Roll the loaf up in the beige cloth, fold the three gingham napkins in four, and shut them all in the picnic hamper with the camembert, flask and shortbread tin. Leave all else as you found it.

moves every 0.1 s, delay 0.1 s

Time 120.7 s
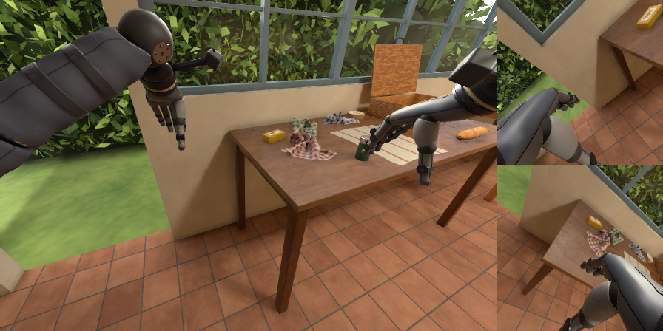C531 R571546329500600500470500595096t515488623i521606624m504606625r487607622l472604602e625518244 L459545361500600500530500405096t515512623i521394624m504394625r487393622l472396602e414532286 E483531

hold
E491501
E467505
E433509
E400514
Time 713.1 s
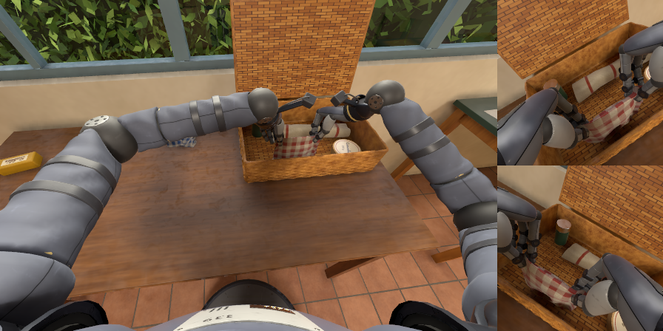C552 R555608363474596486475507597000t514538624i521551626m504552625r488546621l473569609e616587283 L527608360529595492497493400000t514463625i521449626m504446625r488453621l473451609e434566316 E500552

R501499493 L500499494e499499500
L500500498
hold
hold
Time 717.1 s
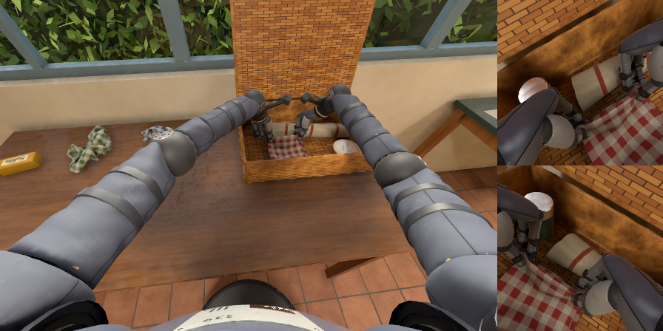C552 R551636394478592468475526593000t514538624i521551626m504552625r488546621l473568609e582583309 L523636390529592474498474404000t514463625i521450626m504447625r488453621l473451609e464573314 E500552

Lt502486496i499509497m500502499
Rl500499500 Lt502487496
hold
Lt502485495
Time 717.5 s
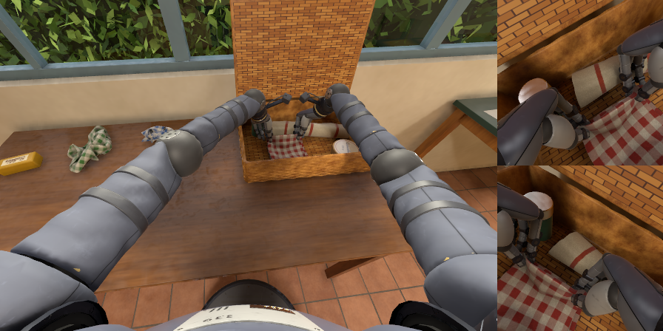C552 R551636395479592469475526593000t514538624i521551626m504552625r488546621l473568609e580582310 L523636392528592475498474403000t514463625i522450625m504447625r488453621l473451609e466572313 E500552

hold
Rt502510496i499495498m501501499r500505501 Lt502491497i499503499m500498500r499495501l499495500
Rt501498499i500506500m500508500r499512501l500501500 L499501500t501501498i500490501m500492500r499490501l498489501
Rt501491500i500513500m500512501r498516501 Lt501508499i499486500m500489500r499484500l499483500
Rt501489501i500515500m500511501r500511500 Lt501510499i500485499r499487500l500489500
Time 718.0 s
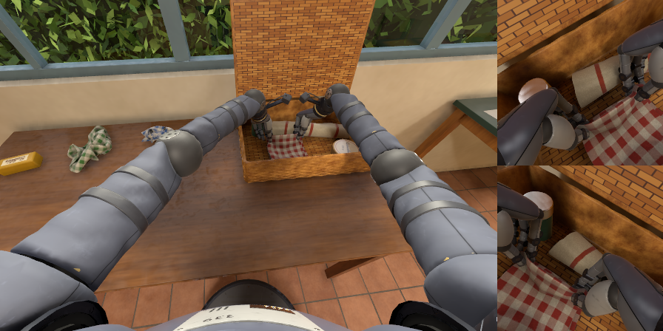C552 R551636395479592469475526593001t514538624i521553626m504555625r488551621l473567609e580582310 L523636392528593475498474403002t514463625i521449626m504444625r487448622l472446610e466572313 E500552

Ri500510500l499501500 Lt500508500i500488499m500494500r500491499l501494499
Ri500503500m500502500r501507500 Lt500503500i500495499m500498500r501493499l501496499
Rt500499500r501507500 Lr502494499
Rr500506500 Ll500498500
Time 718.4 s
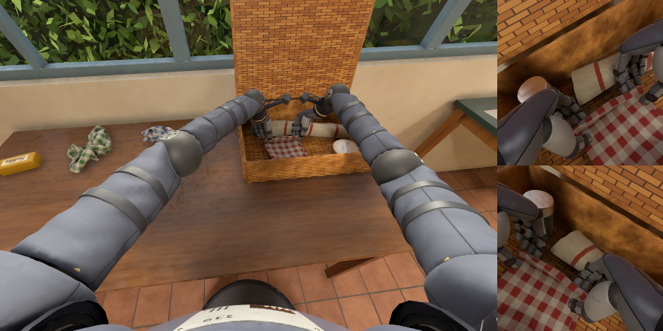C552 R551636395479592469475526593023t515528624i521566626m504566626r487562621l473568609e580582310 L523636392528593475498474403023t515472624i521434626m504435625r487435621l472435609e466572313 E500552

R500502500 L500501500i500501500
R500503499r500502501 L500502499r500500501
R500503499r500501501 L500503499r500501501
R500504499r500500501 L500503499r499503501
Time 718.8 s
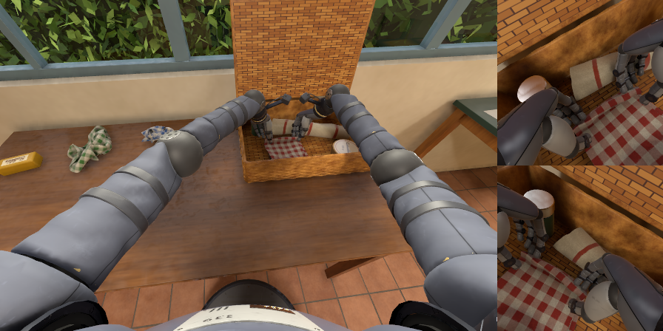C552 R551636395478592469475526593023t515528624i521566626m504566625r488568621l472568609e580582310 L523637392528592475498474403023t515472624i521435625m504434625r489430621l472432609e466573313 E500552

R500505498 L501503498r499503500
R501505498r499499500 L500503499
R501505499 L500503499
R501505499 L501503499r500501500
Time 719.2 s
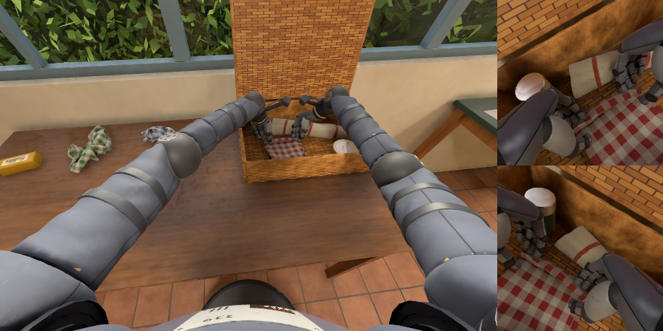C552 R551637395479593469475525594023t515528624i521566626m504566625r488567622l472568609e581583309 L523638392528592475498474403023t515472624i521435625m504434625r488433622l472432609e465574313 E500552

Rr499499500
hold
R501504499r500500499 L500501501
R501504499
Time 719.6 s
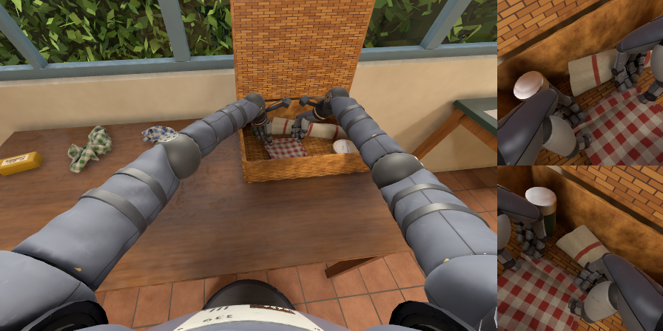C552 R551638395479593470475525594023t515528624i521566626m504566625r487566622l472568609e581584309 L523639391528592475498474403023t515472624i521435625m504434625r488434622l472432609e465574313 E500552

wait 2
R501502500
R501501500r499501501 L500499501
R500498500500500501500 L500495501501500500500
R500495500501500501500r499501501 L500491502503500500500
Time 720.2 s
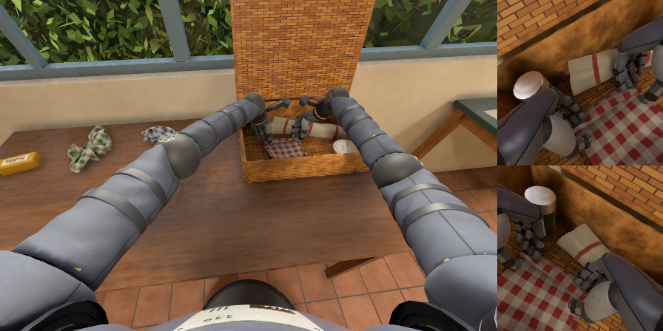C552 R551638395479593469475525594023t515528624i521566626m504566625r488566621l472568609e581584309 L523639391528592475498474403023t515472624i521435625m504434625r488434622l472432609e465574313 E500552

R501492500502501501500 L500490502504500500500
R500489501503500501500 L500489501503500500500
R500489502503500501500r501499500 L499488502503500500500
R499489503503500501500 L500487503504500500500
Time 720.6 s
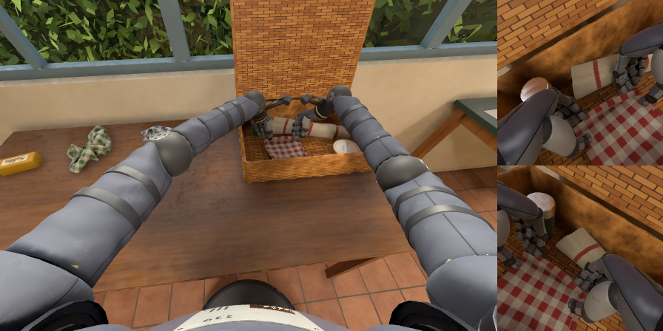C552 R551636395478593472475522594023t515528624i521566626m504566625r487567622l472568609e584584307 L523635392528593479498478402023t515472624i521435625m504434625r488434622l472432609e460573314 E500552

R499489503503500501500 L499487503504500500500
R499488503503500501500 L499486503504500500500
R500486502504500501500 L500481501505500499500e485491504
R500483501505500501500 L500475498506500499500
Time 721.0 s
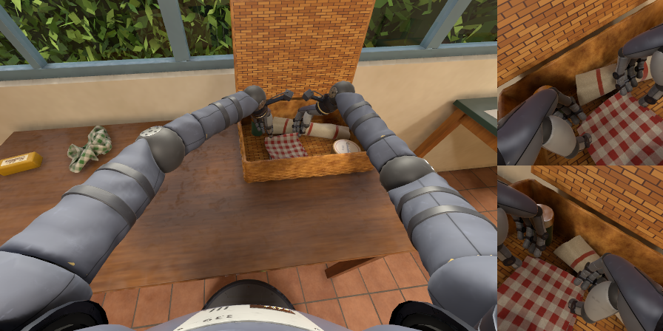C552 R551630396476594477475517595023t515528624i521566626m504566625r488566622l472568609e586584307 L523629393528595484498484401023t515472624i521435625m504434625r488434622l472432609e456572315 E500552

R500479498505500501500 L500471494506500500500
R500474495505500502500 L500468492507500500500
R501471493506500502500e520497492 L498468491507501500500
R501471493506500502500e519496492 L496470490506501500500
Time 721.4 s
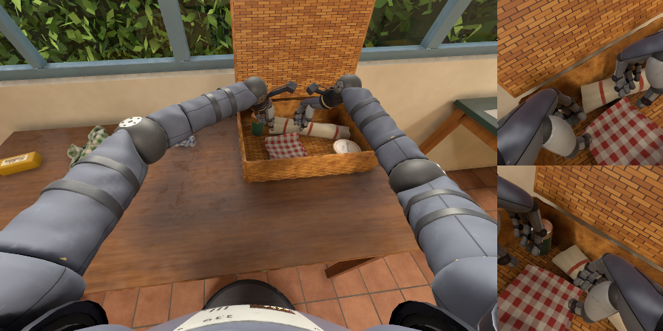C552 R551621396474595484475509596023t515528624i521566626m504566625r488566622l472568609e591584304 L523617392529596494498494400023t515472624i521435625m504434625r488434622l472432609e447567317 E500552

R500472491505500502500e515498493 L489475488504502500500
R498473489504499501500 L483478486503503499500
R496475486 L478480485502503499500
R495476483501499501500 L477481484502503500500e468490496
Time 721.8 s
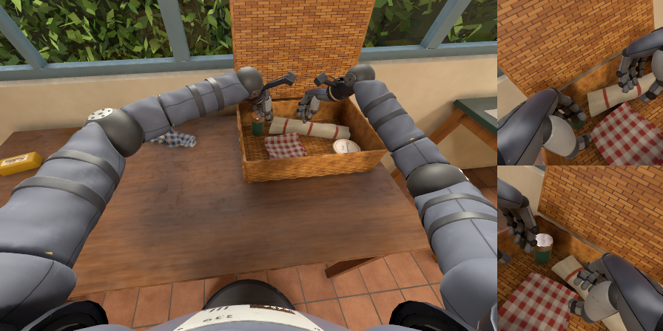C552 R551610393472596491475502597023t515528624i521566626m504566625r488566622l472568609e598583301 L520607388529596500496501400023t515472624i521435625m504434625r488434622l472432609e435563317 E500552

R494478481500499501500 L477482483502503500500
R494479480 L477482483501503500500
R494478480499498500500 L477482483501504500500
R494478480 L477482484502504500500
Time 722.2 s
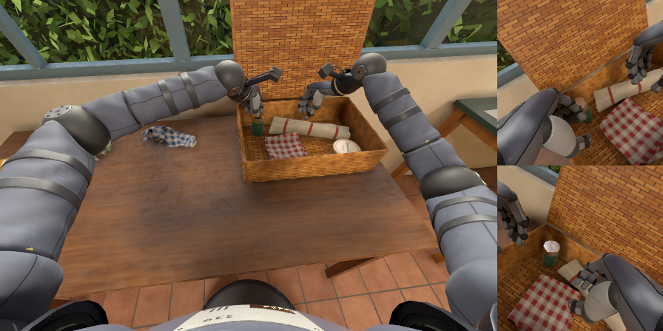C552 R548599385472596492474500596023t515528624i521566626m504566625r488566622l472568609e603582298 L509597380529596502491505401023t515472624i521435625m504434625r488434622l472432609e421559315 E500552

R494479482 L478483485502503500500
R495482484500499500500 L481485486501503500500
R497488489 L487490490
R498494494 L493495496500501500500
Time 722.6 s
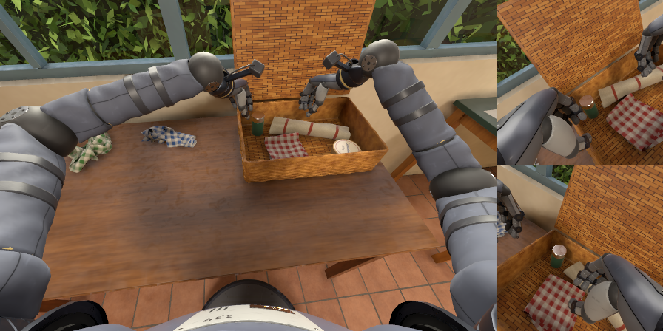C552 R546590377472596492472500596023t515528624i521566626m504566625r488566622l472568609e606580297 L500590374530595504486508401023t515472624i521435625m504434625r488434622l472432609e410557311 E500552

L498498499
hold
hold
hold
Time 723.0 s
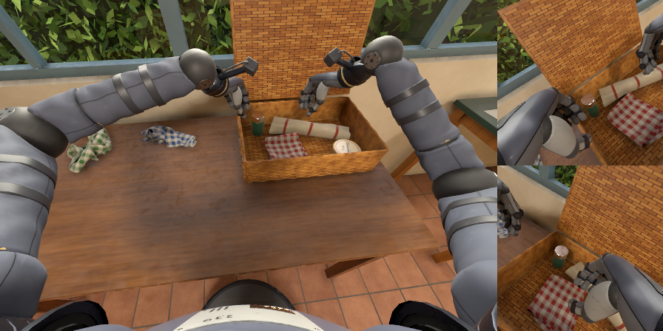C552 R546589375472596491471500596023t515528624i521566626m504566625r488566622l472568609e606580297 L498589372530595504485508401023t515472624i521435625m504434625r488434622l472432609e408556309 E500552

R498500498t500494500i500506500m500506500r500507500l500506500 L498501500t500509500i500491500m500491500r500491500l500491500
R495500497500500501500 L494502500501500500500
R488500492500499502500 L484505501502500501500e487500493
R481500488500499503500 L475507502502501502500e482499490
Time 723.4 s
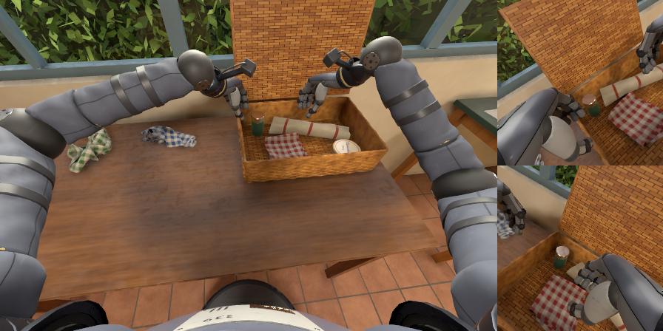C552 R545589375472596491471500596032t515524624i521570626m504570625r488571622l472573609e606580297 L497589372530595504485509401036t515478624i521428625m504428625r488428622l472425609e407557309 E500552

R477500485500499504500 L468509502502501503500
R475500483500499504500 L465510502503500504500
R475500483499498504500 L465510502503500504500
R475501483499498505500 L466510502503501503500
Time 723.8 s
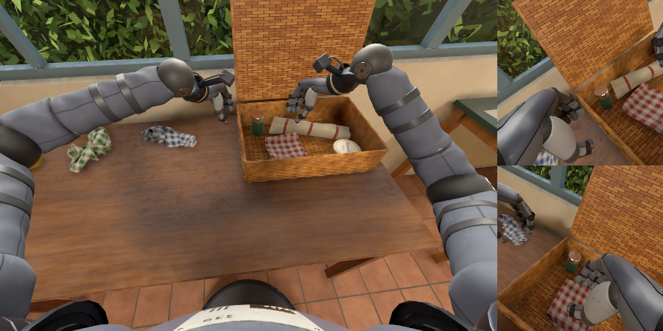C552 R534589368467594491470498595035t515522624i521572626m504572626r488573622l472574609e605583296 L482593374525597508484512402040t515481624i521426625m504425625r488425622l472423609e399557304 E500552

R475500483500499505500 L465510503503501503500
R474500483500499504500 L465511502503500503500
R474500483499498504500 L465510502503500503500e482501483
R475500483499498505500 L465510503503500504500e482497483
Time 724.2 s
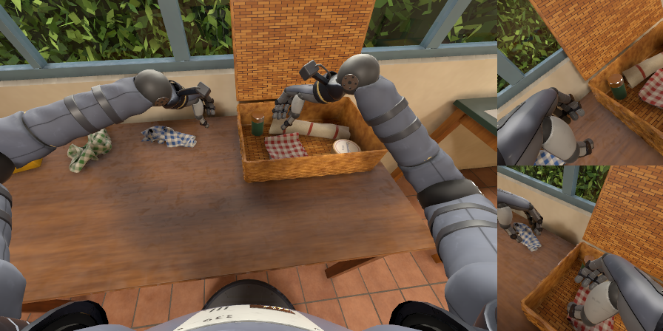C552 R524589361461592490468497595035t515522624i521572626m504572626r488573622l472574609e603586296 L469597375521597512483516403040t515481624i521426625m504425625r488425622l472423609e389560296 E500552

R475501483500499505500e495506500 L465510503503501504500
R475501483500499504500e493506501 L466510502503501504500
R475499483500498504500e491506501 L466510502503500503500
R474501483499498505500 L465511502503500503500
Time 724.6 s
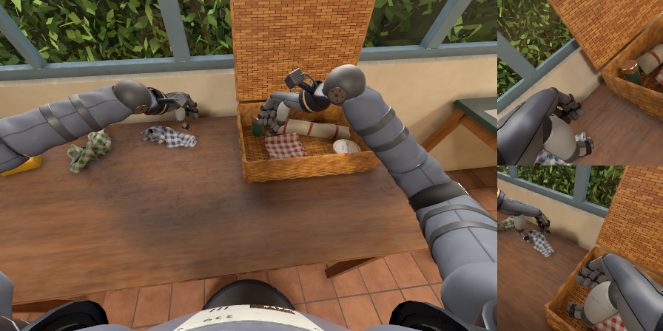C552 R512589353455589488466495594035t515522624i521572626m504572626r488573622l472574609e600589296 L452602376515597517481519404040t515481624i521426625m504425625r488425622l472423609e382559289 E500552

R474500483499499505500 L465510503503500503500
R475501483500499504500 L465510503503500504500
R475500483500498504500 L466510502503501504500
R475500484500498505500 L466510502503501503500
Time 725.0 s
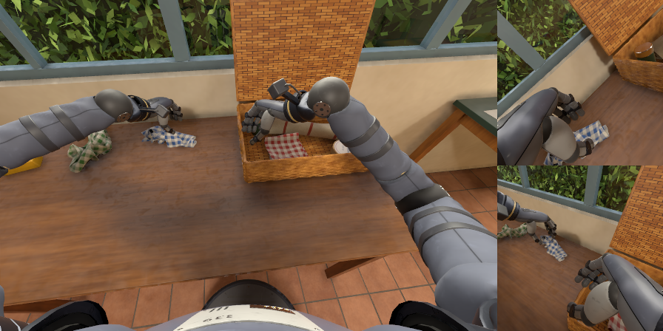C552 R501589346450585487464493593035t515522624i521572626m504572626r488573622l472574609e595593297 L437607377510597521479523405040t515481624i521426625m504425625r488425622l472423609e377560282 E500552

R476500484499499504500 L468510502503500503500
R479501486499499503500 L471508502502500503500
R487500491500499503500 L480506501502500502500
R493500495 L490503501
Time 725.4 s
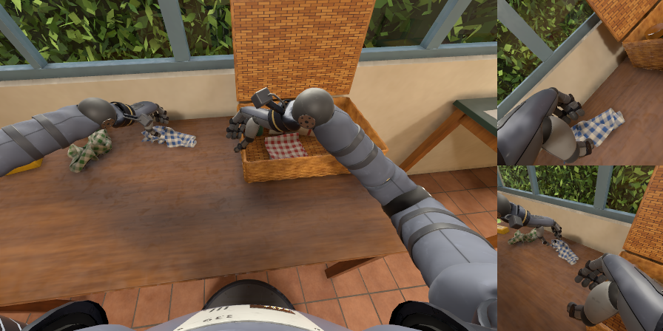C552 R491589339445582485463492593035t515522624i521572626m504572626r488573622l472574609e590597298 L423611378506597524478525406040t515481624i521426625m504425625r488425622l472423609e374560276 E500552

hold
hold
hold
hold
L500501501t500509500i500491500m500491500r500491500l501492500
